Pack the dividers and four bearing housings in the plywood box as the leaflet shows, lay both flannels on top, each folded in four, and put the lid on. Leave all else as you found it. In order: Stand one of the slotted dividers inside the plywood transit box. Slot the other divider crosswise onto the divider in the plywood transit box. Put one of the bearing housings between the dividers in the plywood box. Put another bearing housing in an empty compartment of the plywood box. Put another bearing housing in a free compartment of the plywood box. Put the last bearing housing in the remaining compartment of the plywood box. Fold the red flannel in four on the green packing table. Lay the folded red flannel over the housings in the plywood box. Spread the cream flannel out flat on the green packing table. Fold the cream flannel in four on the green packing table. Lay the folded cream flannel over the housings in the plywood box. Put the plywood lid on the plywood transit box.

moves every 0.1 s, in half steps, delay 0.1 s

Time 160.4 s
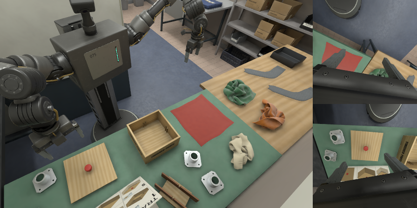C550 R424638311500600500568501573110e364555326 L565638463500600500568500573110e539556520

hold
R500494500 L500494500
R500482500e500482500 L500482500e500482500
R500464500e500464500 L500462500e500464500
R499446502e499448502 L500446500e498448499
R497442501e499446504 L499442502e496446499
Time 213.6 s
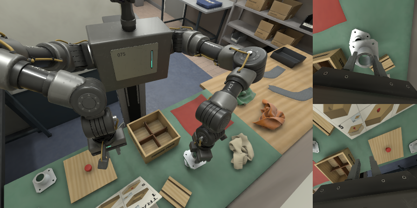C550 R468641305500600500407500464028e412543315 L550666319500600500507499400044e587575362

L410472589502496501500e480454503
L409484591502496501500e470464494
L409492591502496501500
L417500583
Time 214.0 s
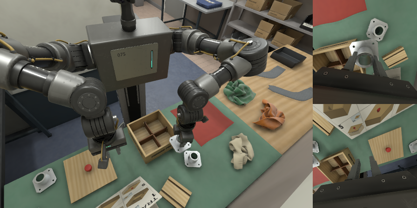C550 R468641305500600500407500464028e412543315 L533663335501600499510499401044e582568361

L428504570502498501500
L446504554502498501500
L466504536
L482500519
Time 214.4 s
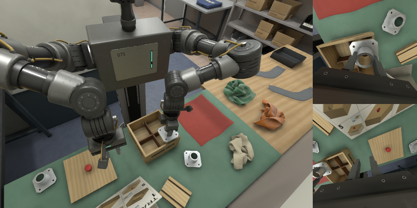C550 R468641305500600500407500464028e412543315 L522663346500600500511500401044e576569358

L493500508
hold
hold
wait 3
L502510501500494500500
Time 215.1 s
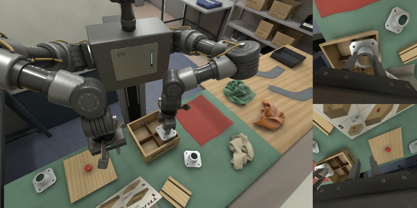C550 R468641305500600500407500464028e412543315 L521664347500600500511500401044e576569358

L504524501500488500500
L503544503
L502558501
L500570500e492556484
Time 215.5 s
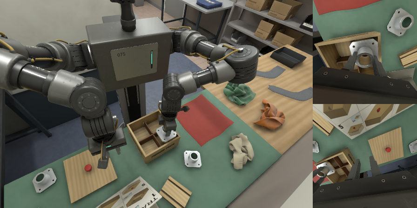C550 R468641305500600500407500464028e412543315 L522671347500600500517500401044e576575356

L500572500e491552485
L499570502
L499568502
L499556502
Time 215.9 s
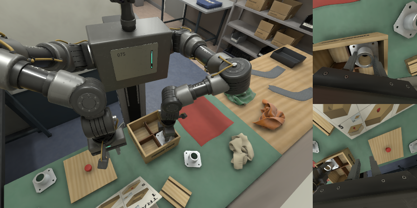C550 R468641305500600500407500464028e412543315 L522685347500600500516500401044e575586353

L500540500
L500520500
hold
hold
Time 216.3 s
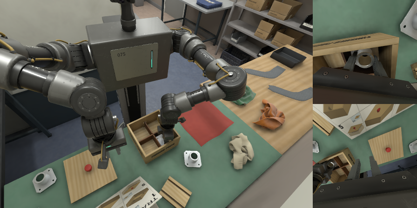C550 R468641305500600500407500464028e412543315 L522690347500600500516500401044e574591353

L500500500500498500511
hold
hold
hold
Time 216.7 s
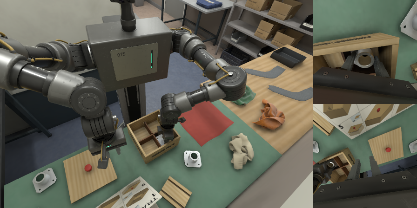C550 R468641305500600500407500464028e412543315 L522690347500600500517500402055e574591353

L499498502
L501480503
L502454501
L503418499
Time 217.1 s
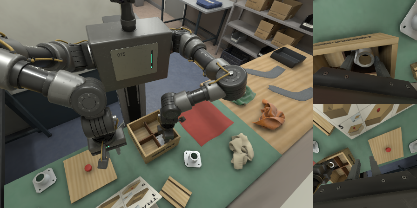C550 R468641305500600500407500464028e412543315 L522688347500600500517500402055e574590353

L506398496500502500517
L533404481500504500500e535416531
L566430464500506500500
L596466444500508500500
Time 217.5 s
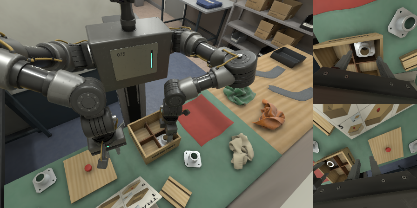C550 R467641305500600500407500464028e412543315 L527670344500600500515500401072e580574358

L607498433500510500500
L605522426500512500500
L598534423500512500500
L582542430500510500500e517526505
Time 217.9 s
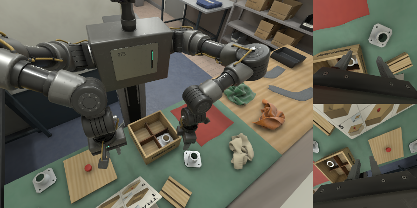C550 R468641305500600500407500464028e412543315 L546672331499600500508501400072e591576364

L570546440499508497500
L550540456
L533532472498504499500
L516518487
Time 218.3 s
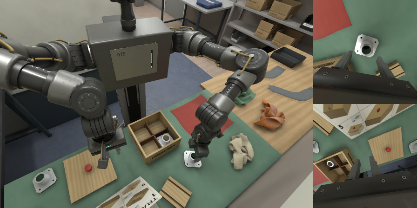C550 R468641305500600500407500464028e412543315 L557679322500600500504500400072e591580364

hold
L500500500
hold
hold
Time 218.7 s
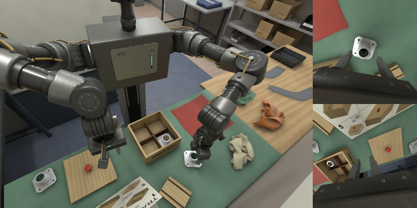C550 R468641305500600500407500464028e412543315 L558680321500600500503500400072e592582364

hold
L499514502
L497530501
L497546503
L497552503
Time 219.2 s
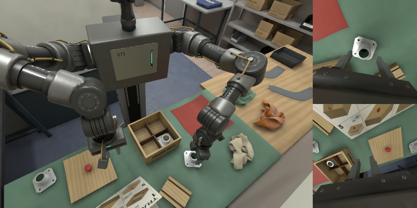C550 R468641305500600500407500464028e412543315 L558683321500600500504500400072e592583363

L497546503
L499534504
L499518502
hold
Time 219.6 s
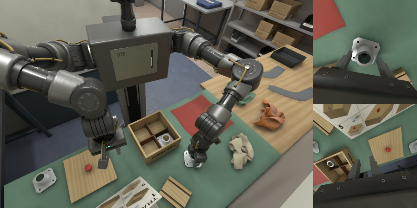C550 R468641305500600500407500464028e412543315 L557691322500600500504500400072e591589362

hold
hold
L500498500500500500460
L500498500500500500460
L500500500500500500460
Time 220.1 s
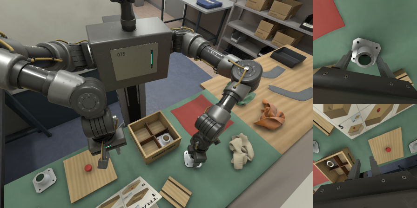C550 R468641305500600500407500464028e412543315 L557692322500600500503500400058e591590362

L500500500500500500460
L500500500500500500460
L500500500500500500490
L500490500500500500490
L498470499500500500490
L487444495500506500500
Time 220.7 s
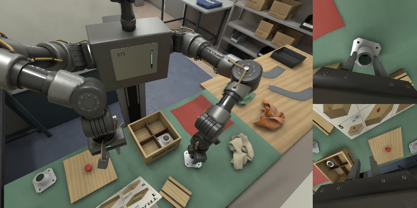C550 R468641305500600500407500464028e412543315 L557692322500600500503500400047e591590362

L465426486500518500500e475442492
L441416480500532500500
L423410477500544500500
L409414485500550500500
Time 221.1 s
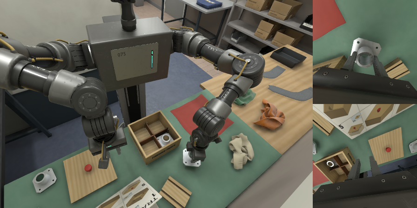C550 R468641305500600500407500464028e412543315 L550678319500600500490500400047e585578360

L399426498500552500500
L392444517500552500500
L388460530500556500500
L386474542500558500500e427468483
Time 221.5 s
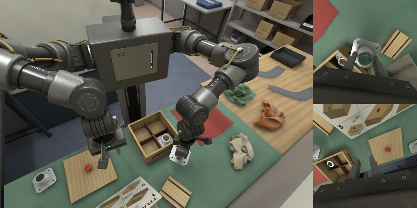C550 R468641305500600500407500464028e412543315 L531665319500600500458500409047e572569356

L385486550500558500500e425476483
L390494553500552500500e427484483
L404500550500544500500e432492486
L423502542500534500500e442494489
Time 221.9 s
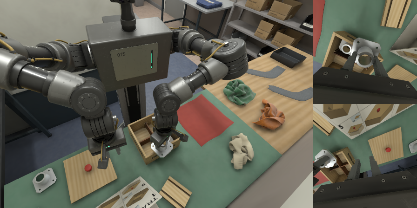C550 R468641305500600500407500464028e412543315 L513663327500600500431500428047e562566354

L446502532500524500500
L467498519500514500500
hold
hold
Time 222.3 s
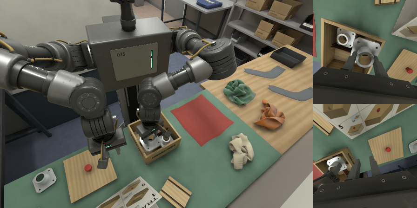C550 R468641305500600500407500464028e412543315 L501664334501600500419500441047e552565352

hold
hold
hold
hold
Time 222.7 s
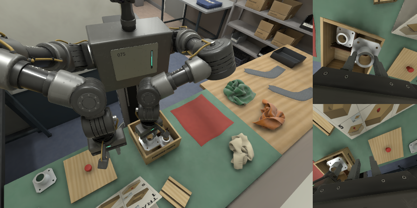C550 R468641305500600500407500464028e412543315 L501663334500600500419500442047e552565352

L499498502500502500500
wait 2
L500498500
L500500500
L503508497500502500500
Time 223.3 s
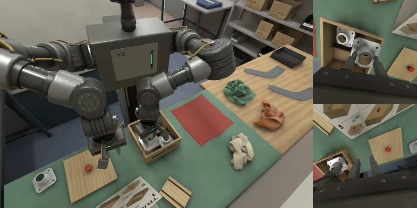C550 R468641305500600500407500464028e412543315 L501664334500600500418500442047e552566352

L506520496
L506540496500502500500
L503558497
L502570501
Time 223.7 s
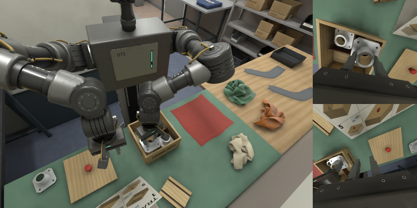C550 R468641305500600500407500464028e412543315 L502670333500600500418500443047e552571350

L500574500
L500574500
L499572502
L500558500e490544492
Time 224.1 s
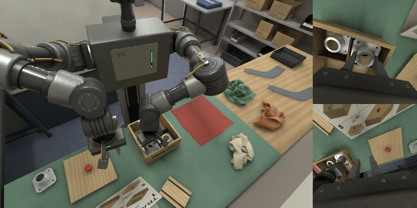C550 R468641305500600500407500464028e412543315 L502683333501600500418501443047e551579348

L499542502e493528495
L500522500e494512498
hold
hold
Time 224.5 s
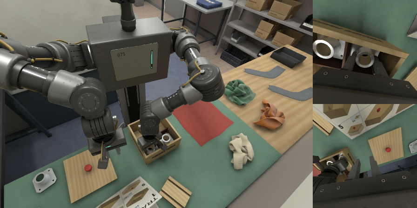C550 R468641305500600500407500464028e412543315 L501690333500600500418500443048e550585347

hold
L500498500
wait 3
L500500500500500500510
L500500500500500500508
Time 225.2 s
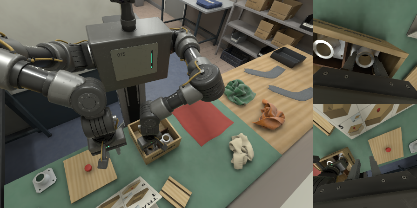C550 R468641305500600500407500464028e412543315 L501690333500600500418500443047e550585347

hold
hold
R498500499500500500540
R488506493500500500540 L499488502
R472512484500500500540e472520489 L501472503
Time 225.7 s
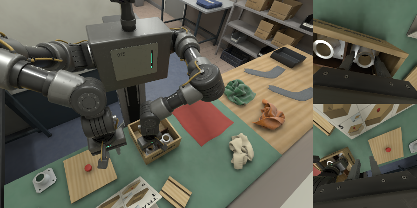C550 R468641305500600500407500464030e412543315 L501690333500600500418500443057e550585347

R446524469500500500534e447538481 L502446501
R425534457500502500500e429554478 L500424500
R407542447e413564480 L498416499
R402544443500502500500 L498422499
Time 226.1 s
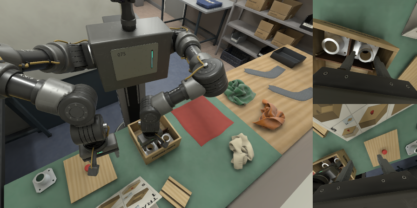C550 R459645300500600500407500464072e404549312 L502682333500600500418500443055e551579348

R402544443500502500500 L500442500
R402546443 L499458502
R402544443500504500500e426558502 L502478501
R401544441e429556506 L502490501
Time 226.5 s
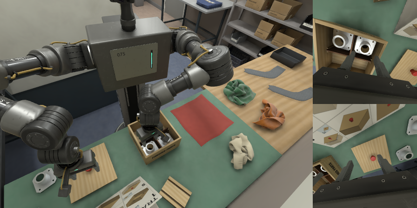C550 R439654289500600500406501466072e385562311 L501669333500600500418500443055e552569351

R400544442e438546509 L500498500
R402546443497502501500
R403544441e453546509
R402544443e458552507
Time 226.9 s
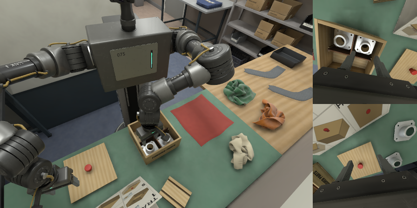C550 R420663278500600500406501467072e375571312 L501668333500600500418500443055e552569351

R402544443500502500500
R402544443500504500500e473546504
R403546441e480546501
R407544443e491544496
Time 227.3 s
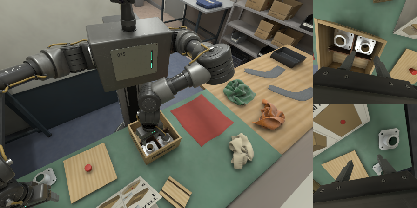C550 R402671267501600501405501469072e369580313 L501668333500600500418500443055e552569351

R413540448497502501500e499544493
R424534454
R443526466
R458518475500502500500
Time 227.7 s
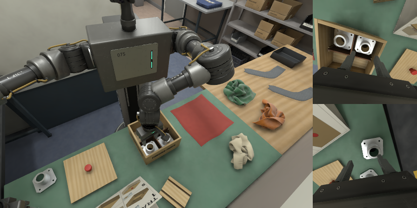C550 R387678259500600500405500470072e369586312 L501668333500600500418500443055e552569351

R480510485
hold
R500500500
hold
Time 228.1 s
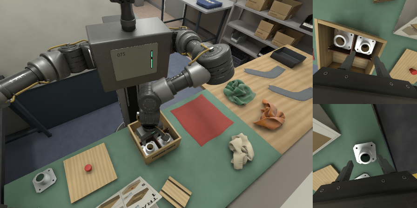C550 R382680255500600501404501471072e370588311 L501668333500600500418500443055e552569351

hold
hold
hold
R499512504
R497528507e488526504
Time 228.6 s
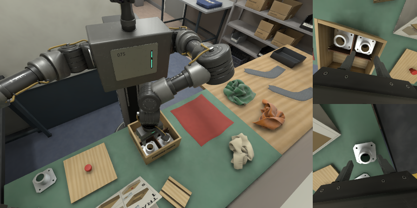C550 R382680255500600500404500471072e370588311 L501668333500600500418500443055e552569351

R496546509
R498554506
R499548502
R502534501
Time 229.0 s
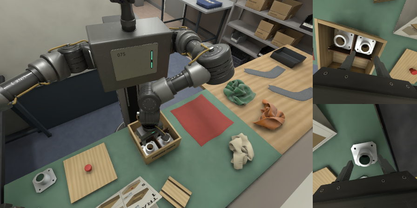C550 R381689256500600500404500471072e370594311 L501668333500600500418500443055e552569351

hold
hold
R499500502
hold
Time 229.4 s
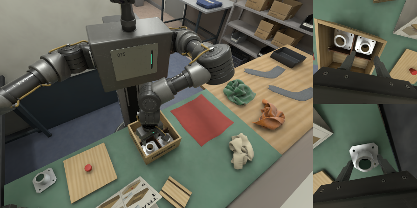C550 R381692257500600500404500471072e370596311 L502668333500600500418500443055e552569351

hold
R500500500500500500460
R500498500500500500460
R500498500500500500460
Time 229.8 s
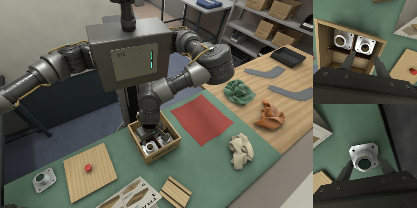C550 R381692257500600500404500471071e370596311 L502668333500600500418500443055e552569351

hold
R500500500500500500460
R500500500500500500490
R500492500500500500490
R500478500500500500490
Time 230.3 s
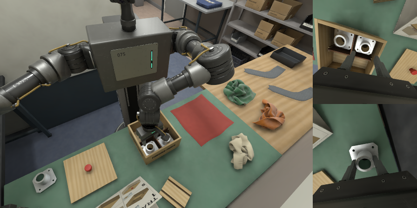C550 R381692256500600500404500471047e370596311 L502668333500600500418500443055e552569351

R500452500
R502426501
R502412501
R502416501
